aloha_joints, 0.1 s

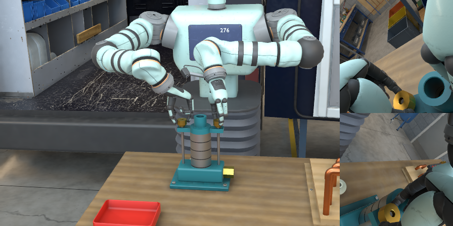R joints 79 36 -59 69 145 -100 -40, 504 -54 193, 0 0 -100, -46 89 0, 14, tips 12 21 104, 13 58 105, 5 37 62. L joints 83 33 -68 101 98 -133 153, 505 51 194, 0 0 -100, -89 -46 0, 15, tips 13 -20 104, 13 -58 105, 5 -36 62. Torso joints 303. Base. Camera 1831 192 673, -93 -19 -32, -19 98 -4
[1.441, 0.578, -1.182, 1.759, 1.703, -2.313, 2.668, 0.18, 0.013, -0.020, 0.104, 0.013, -0.058, 0.105, 0.005, -0.036, 0.062, 1.376, 0.636, -1.034, 1.211, 2.533, -1.752, -0.703, 0.18, 0.012, 0.021, 0.104, 0.013, 0.058, 0.105, 0.005, 0.037, 0.062, 0.303, 0.000, 0.000, 0.000]

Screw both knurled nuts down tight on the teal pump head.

[1.374, 0.605, -1.115, 1.812, 1.587, -2.229, 2.444, 0.00, 0.013, -0.026, 0.103, 0.013, -0.052, 0.104, 0.005, -0.036, 0.061, 1.353, 0.686, -1.032, 1.308, 2.434, -1.612, -0.591, 0.00, 0.014, 0.034, 0.101, 0.015, 0.044, 0.101, 0.005, 0.037, 0.059, 0.303, 0.000, 0.000, 0.000]
